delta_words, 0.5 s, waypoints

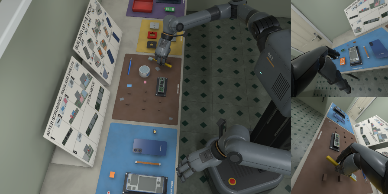R 93 1210 1095, 0 100 1, -47 1 -88, 6, tips 17 35 124, 24 58 125, 6 57 125, -13 40 61. L 173 1008 406, 0 100 0, 96 0 28, 96, tips 17 13 122, 29 -106 123, 6 -107 125, -18 -107 121. Camera 2074, 0 82 58, 100 1 0

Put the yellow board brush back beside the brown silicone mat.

R right 1 up 4 away 5 ccw 4 close 6t502515495i499492498m500492496r500502495 L right 0
